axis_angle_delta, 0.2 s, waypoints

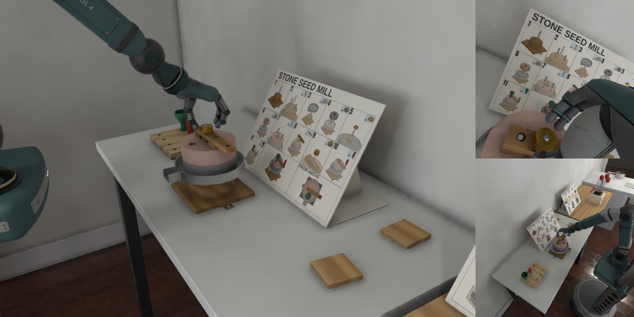R 539 152 197, 6 24 -97, 100 -4 5, 38, tips 15 20 124, 24 73 125, 6 73 125. Base. Camera 365 -887 579, 21 88 -42, 97 -25 -5

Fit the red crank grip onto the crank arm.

position: 0.3 1.0 2.0; rotation: -0.95 -0.01 0.30 0.3; gripper: 3.7; thumb: 0.0 0.3 0.0; index: 0.0 0.0 0.1; middle: 0.0 -0.2 -0.1
base: 0.0 0.0 0.0
